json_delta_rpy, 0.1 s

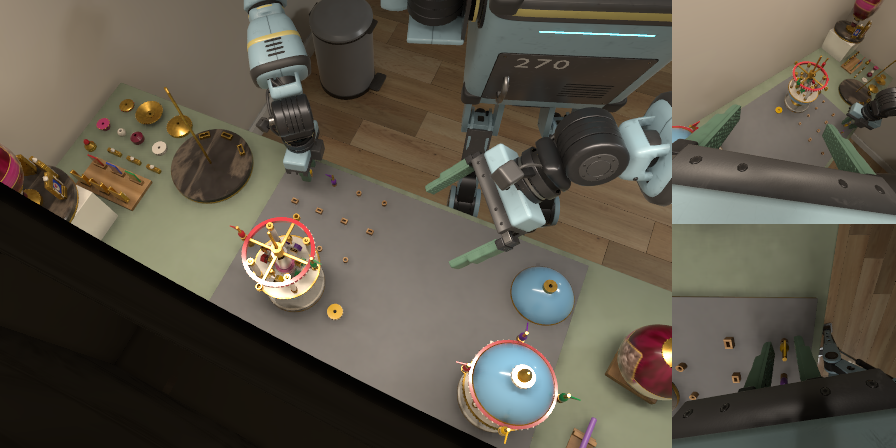R 223 -499 35, -1 0 -100, -100 8 1, 28. L 477 -208 367, 26 -72 -64, -94 -34 0, 110. Base. Camera 791 -258 1051, -39 -14 -91, -14 99 -9

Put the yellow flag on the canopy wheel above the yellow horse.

{}
